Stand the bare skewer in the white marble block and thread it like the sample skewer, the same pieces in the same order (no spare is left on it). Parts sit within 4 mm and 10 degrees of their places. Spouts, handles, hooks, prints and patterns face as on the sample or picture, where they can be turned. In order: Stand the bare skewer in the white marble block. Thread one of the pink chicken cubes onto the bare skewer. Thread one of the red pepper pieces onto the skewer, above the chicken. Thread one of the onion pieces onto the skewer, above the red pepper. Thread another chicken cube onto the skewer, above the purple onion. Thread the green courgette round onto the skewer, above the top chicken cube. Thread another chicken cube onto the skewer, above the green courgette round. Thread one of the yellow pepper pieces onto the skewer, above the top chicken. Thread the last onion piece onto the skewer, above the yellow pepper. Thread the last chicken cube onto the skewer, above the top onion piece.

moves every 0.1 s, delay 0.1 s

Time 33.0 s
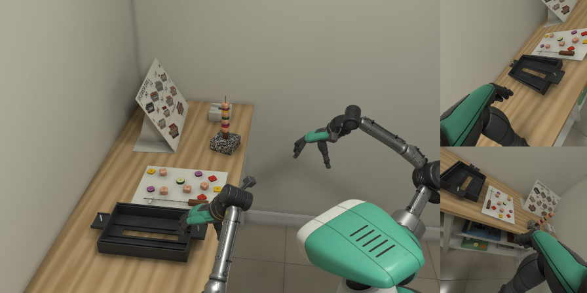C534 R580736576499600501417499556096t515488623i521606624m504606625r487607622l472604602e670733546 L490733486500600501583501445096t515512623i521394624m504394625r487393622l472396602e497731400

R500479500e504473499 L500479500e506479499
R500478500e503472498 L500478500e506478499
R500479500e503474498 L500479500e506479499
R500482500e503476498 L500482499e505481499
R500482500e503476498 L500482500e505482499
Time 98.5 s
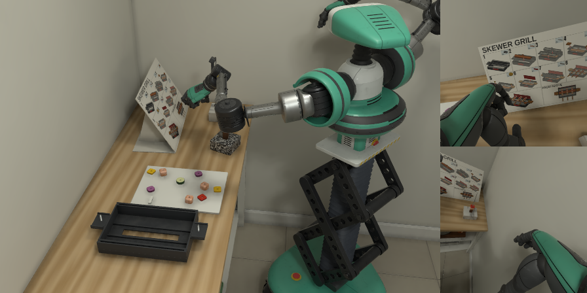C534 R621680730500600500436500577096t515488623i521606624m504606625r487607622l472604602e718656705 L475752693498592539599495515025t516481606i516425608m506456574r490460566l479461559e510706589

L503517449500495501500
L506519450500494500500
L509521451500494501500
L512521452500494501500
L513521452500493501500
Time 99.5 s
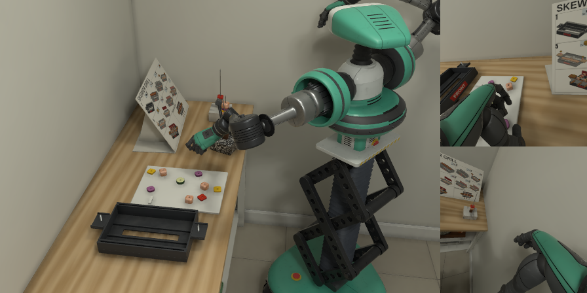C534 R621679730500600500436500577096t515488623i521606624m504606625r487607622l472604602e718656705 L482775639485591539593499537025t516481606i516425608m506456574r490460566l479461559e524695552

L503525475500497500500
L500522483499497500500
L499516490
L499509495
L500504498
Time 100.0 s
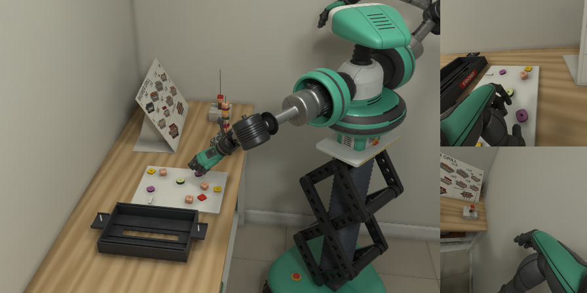C534 R621679730500600500436500577096t515488623i521606624m504606625r487607622l472604602e718656705 L483786629483591538591500541025t516481606i516425608m506456574r490460566l479461559e524695551

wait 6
L500499500
hold
hold
hold
L495505505t500499500i500502500
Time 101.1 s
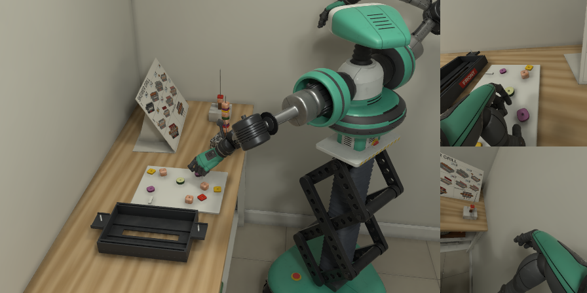C534 R621679730500600500436500577096t515488623i521606624m504606625r487607622l472604602e718656705 L483786628483591538591500541025t516481606i516425608m506456574r490460566l479461559e524695551

L491511509500499500500t501495499i501506498m500500498r500500499l500500499
L490514509t500498500i500502500m499500500r500501500l500501500
L491514507t501494499i501505499m500500498r500500498l500500499
L495514505t500501501i500498501m500500501r500500501l500500501
L498514502
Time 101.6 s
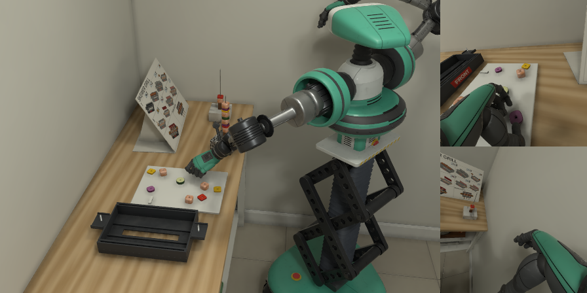C534 R621680730500600500436500577096t515488623i521606624m504606625r487607622l472604602e718656705 L479793633483591537591500542018t517477606i517430607m506456573r490460565l479461559e521701556

L500512500r500500501
L500508500
L500504500
hold
hold
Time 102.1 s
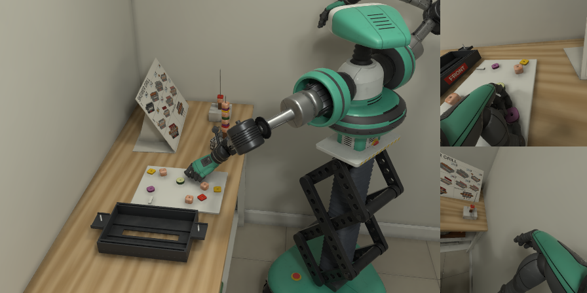C534 R621679730500600500436500577096t515488623i521606624m504606625r487607622l472604602e718656705 L479797633483591538591500542022t517479606i517427607m506456574r490460566l479461560e521703558

hold
L500499500t500498500i500502500
L500497499t500493498i500506498m500500498r500500498l500500498
Lt501488497i502511496m500500497r500500497l501500497
Lt501485496i502514495m500500497r500500497
Lt501490497i502510497m500500497r500500497l501499497
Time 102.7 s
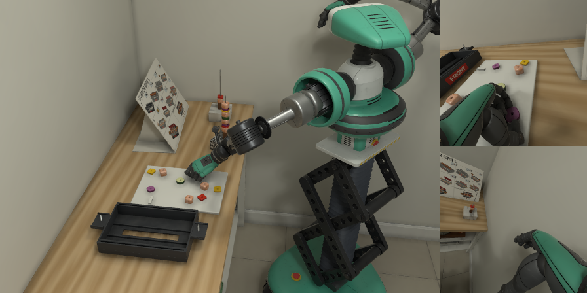C534 R621679730500600500436500577096t515488623i521606624m504606625r487607622l472604602e718656705 L479796632483591537591500542014t517473605i518433606m506456571r490460563l479461557e521703557

Lt500494499i500505499m500500497r500500497
Lt500497499i500503499m500500497r500500497l501500498
Lm500500497r500500497l500500498
Lt500494498i501506498m500500497l500500498
L500499500m500500497r500499497l500500498
L500491500m500500497l500499498
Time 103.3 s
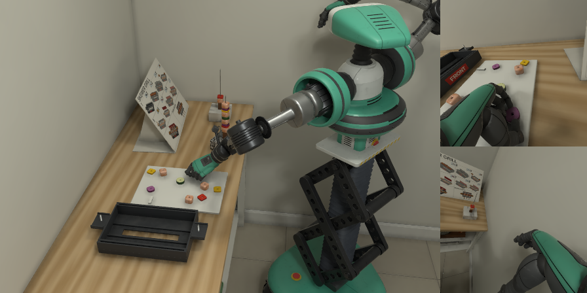C534 R621679730500600500436500577096t515488623i521606624m504606625r487607622l472604602e718656705 L479796632483591537591500542013t517472606i517433607m506456566r490460559l479460554e521702557

L500482502i501507498
L500474506m500499498r499499499
L498469513500502500500l500499499
L496467524500505500500
L495467534500507500500r500499499
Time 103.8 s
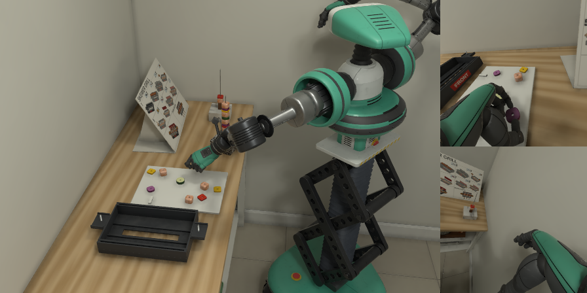C534 R621679730500600500436500577096t515488623i521606624m504606625r487607622l472604602e718656705 L478784637484591538592500540013t517473606i517433607m506455563r490459557l478459552e522699556

L495467540500507500500
L494467541499507500500e489505518
L494468542499508500500
L494467542500508501500r500499499
L495468541500508500500
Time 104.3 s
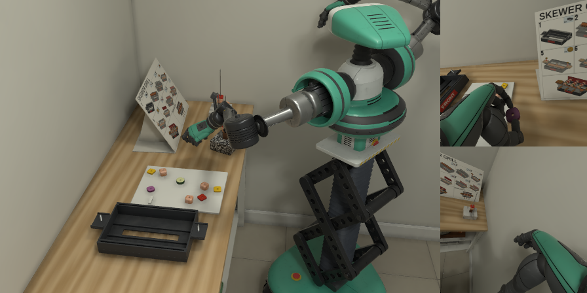C534 R621680730500600500436500577096t515488623i521606624m504606625r487607622l472604602e718656705 L476766659489592539596500527013t517473606i517433607m506455563r490458556l478459551e516701565

L496469542500508500500
L496470543500508500500
L497471544499508500500
L501473545499508500500
L506477546500508501500e492498538
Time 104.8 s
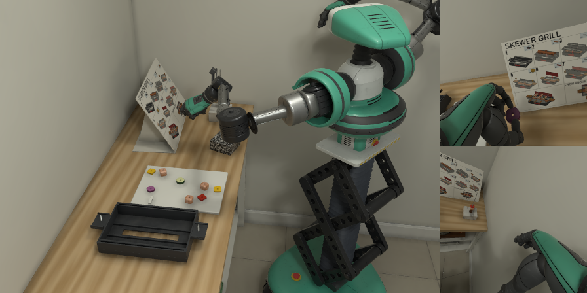C534 R621679730500600500436500577096t515488623i521606624m504606625r487607622l472604602e718656705 L475750682496592539599500512013t517473606i517433607m506455563r490457556l478458551e511704583

L511481547500508501500
L515484547500507500500
L519486547500506500500
L520487547500506500500
L521488547500505500500
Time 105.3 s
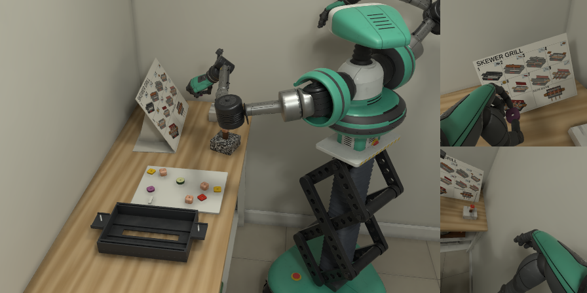C534 R621680730500600500436500577096t515488623i521606624m504606625r487607622l472604602e718656705 L484740708501592538600500498013t517473606i517433607m506455563r490457556l478458551e510704605

L522489547500505500500e507495543
L522489546500505501500e509493542
L522489545500505501500t500492497i501508497e512494542
L521490542500504500500t501490496i502509496e514494538
L518490537501504500500t501489495i502510495
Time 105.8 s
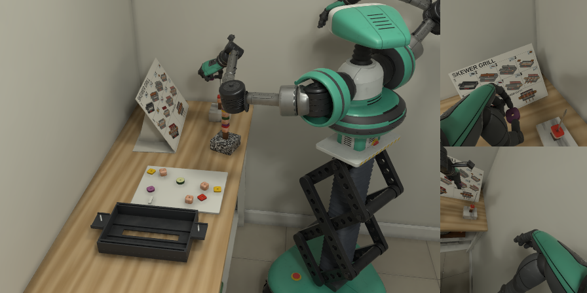C534 R621680730500600500436500577096t515488623i521606624m504606625r487607622l472604602e718656705 L496734733504593537599500488013t517473606i517433607m506455563r490457556l478458551e517701628

L514493530501503500500t501490496i502509496
L511495523500503500500t501489495i502510495
L507496515t501490496i501509496
L504497508t500494498i500506498
L502498504
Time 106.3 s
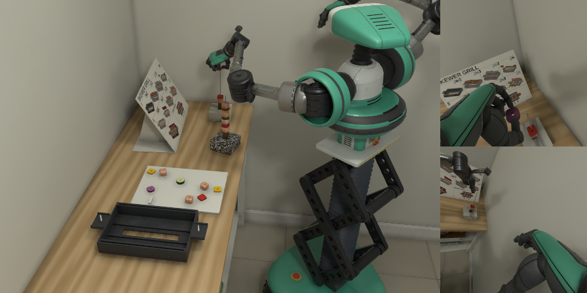C534 R621680730500600500436500577096t515488623i521606624m504606625r487607622l472604602e718656705 L503732746506593537599500483013t517472606i518434607m506455563r490457556l478458551e522699639

L501499501
hold
hold
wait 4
L500500499
hold
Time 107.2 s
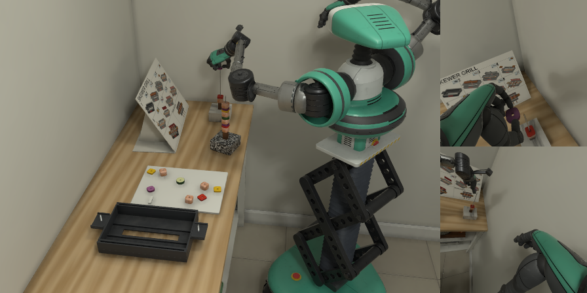C534 R621680730500600500436500577096t515488623i521606624m504606625r487607622l472604602e718656705 L503731747506593537599500484013t517473607i517433608m506455563r490457556l478458551e523699639

hold
hold
L502501508
L503502515
L503504515
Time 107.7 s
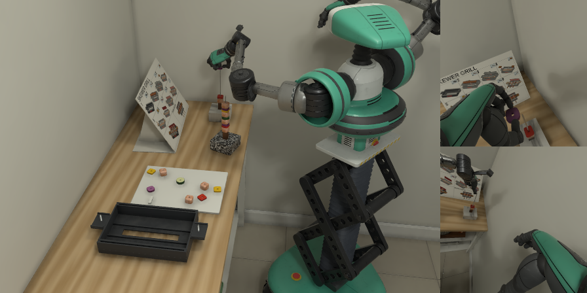C534 R621679729500600500436500577096t515488623i521606624m504606625r487607622l472604602e718656705 L504732749506593537599500483013t517473607i517433608m506455563r490457556l478458551e525699642

L502506510500500499500
L501508505500500498500
L500508501500500497500
L500509499500500497500
L500512499500500497500t501492497i501508497
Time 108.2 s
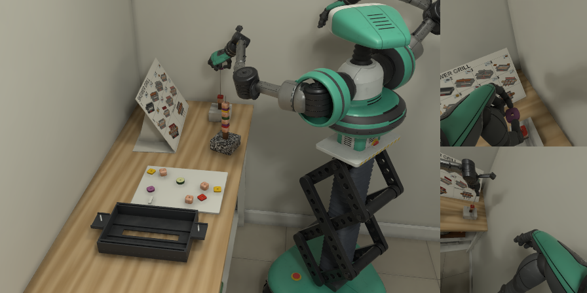C534 R621679729500600500436500577096t515488623i521606624m504606625r487607622l472604602e718656705 L505735752510592537599496483013t517473606i517433607m506455563r490457556l478458551e527700645

L499515500499500497500t501490496i502509496
L499518500499500497500t501489496i502510496
L500520500499500497500t501487495i502511496
L499520500499500497500t501486495i502512496
L499522500t501485494
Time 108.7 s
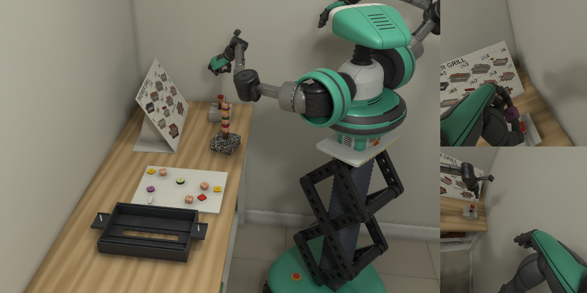C534 R621679729500600500436500577096t515488623i521606624m504606625r487607622l472604602e718656705 L505742752515592536598491483012t518473606i518434606m506455563r490457556l478458551e528703645

L500522500
L500521500499500499500e501505499
L500521500
L500521499
L500521499500500499500
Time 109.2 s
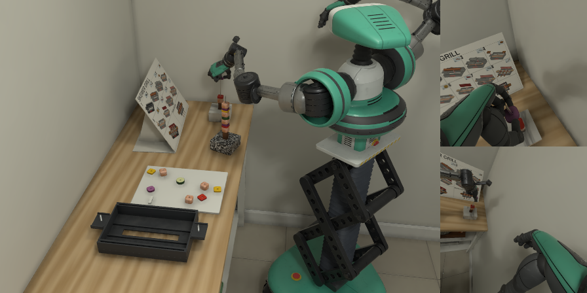C534 R621679729500600500436500577096t515488623i521606624m504606625r487607622l472604602e718656705 L505750752516592536598490483012t518472606i519434606m506455563r490457556l478458551e529706645

L500521500
L500521500
L500521500
L500521500499500499500
L500520500
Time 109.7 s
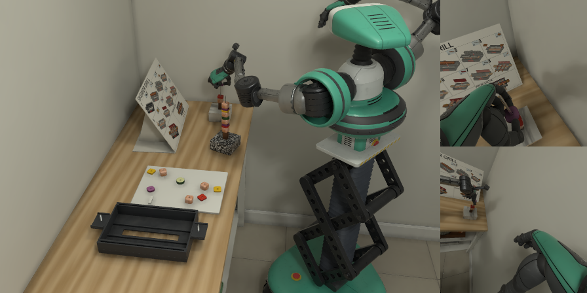C534 R621679729500600500436500577096t515488623i521606624m504606625r487607622l472604602e718656705 L505758752517592536598489483012t518472606i519434606m506455563r490457556l478458551e530710645

L500520499
L500521499
L500521500
L500521500
L501521499
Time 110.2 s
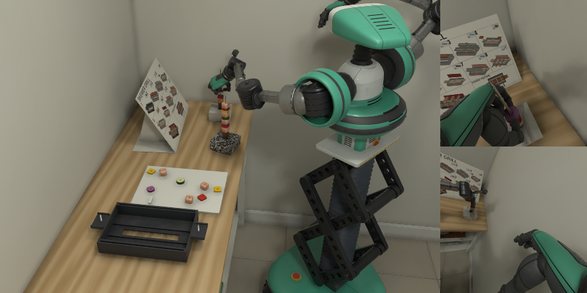C534 R621679729500600500436500577096t515488623i521606624m504606625r487607622l472604602e718656705 L505766752517592536598489483012t518472606i519434606m506455563r490457556l478458551e532713646

L501518499
L500514500
L500510500
hold
hold
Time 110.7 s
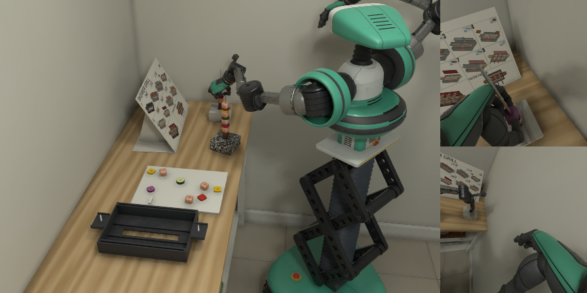C534 R621679729500600500436500577096t515488623i521606624m504606625r487607622l472604602e718656705 L505770753517592536598489483012t517472606i519434606m506455563r490457556l478458551e533714646

L500503499499500499500t500492497i500506498
L500500499t500500499i500501500
Lt500501500i500499500
Lt500502500i500499500
Lt500503500i500498500
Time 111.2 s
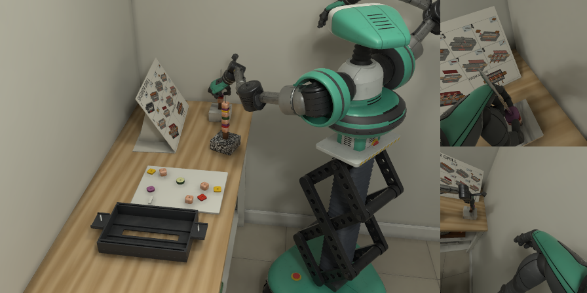C534 R621680730500600500436500577096t515488623i521606624m504606625r487607622l472604602e718656705 L505770752518592535598488483014t517474606i518433606m506455563r490457556l478458551e532714646

Lt500503500i500497500
L500500499t499503500
L499496493e491497491
L498491485m500500502r500501501l500501501e484496482
L496485477500499500500i499500501m500501504r500501504l500500502
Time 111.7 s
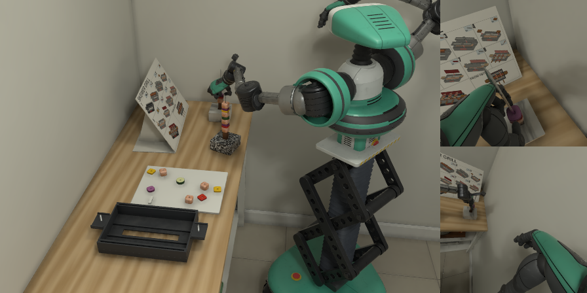C534 R621680730500600500436500577096t515488623i521606624m504606625r487607622l472604602e718656705 L505769749517592535598488483020t517477606i518430606m506455563r490457556l478459551e529714642

L495480472500498500500t500503500i499497501m500500506l500501503
L491475467501494502500t500504500i499495501m500500506r500501503l501502504
L487471464501490503500i499496500m500500506r500501505l501502505
L482473462501489503500m500501505r500501505
L477478461501491503500i499499500r500501504l500500504e484491467
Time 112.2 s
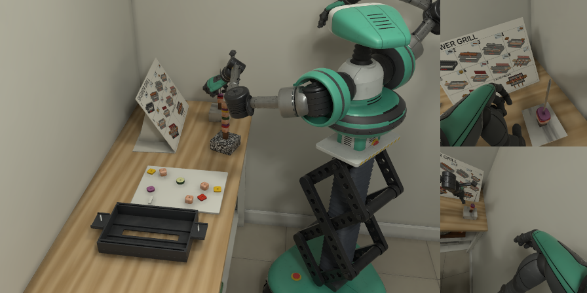C534 R621679730500600500436500577096t515488623i521606624m504606625r487607622l472604602e718656705 L498755732509592538600492496025t517481606i517425607m506456572r490459563l479461557e517711625

L474484459500494502500r500500502l500500502e485491464
L472489458m500500501r500500502e488494462
L471495457500499500500e490494460
L472498457500499500500
L474503455500498500500
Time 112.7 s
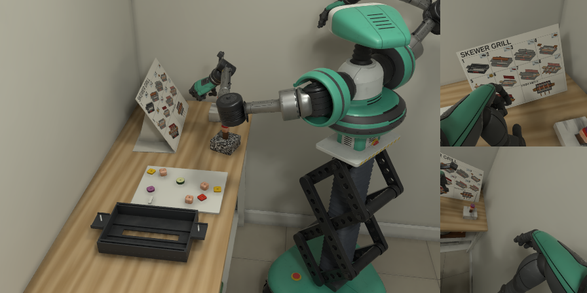C534 R621680730500600500436500577096t515488623i521606624m504606625r487607622l472604602e718656705 L482750709504592539600495502025t517481606i516425607m506457574r490460566l478461559e511707604

L476506455500498500500
L478510454500498501500
L480512454500497501500
L481514454500497501500
L482516455500497501500
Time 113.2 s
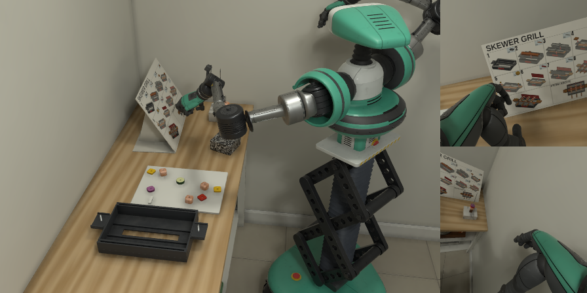C534 R621679730500600500436500577096t515488623i521606624m504606625r487607622l472604602e718656705 L469756684501592540600496507025t517481606i516425607m506457574r490460566l478461559e511706582

L483517455500497501500
L484517454500497501500
L484517454500497501500
L483518455500497501500
L483518455500496501500
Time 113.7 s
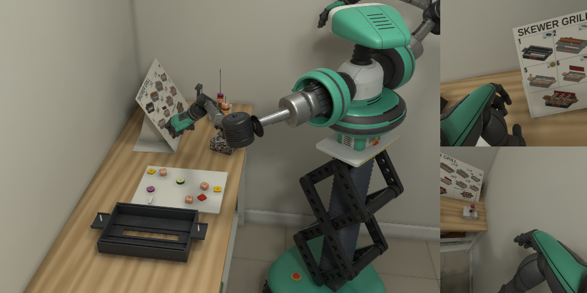C534 R621679730500600500436500577096t515488623i521606624m504606625r487607622l472604602e718656705 L459766660497592540599498513025t517481606i516425607m506457574r490460566l478461559e517702565

L483517455501496501500
L484517455501497501500
L484519456500497501500
L486522462
L489524470500498500500
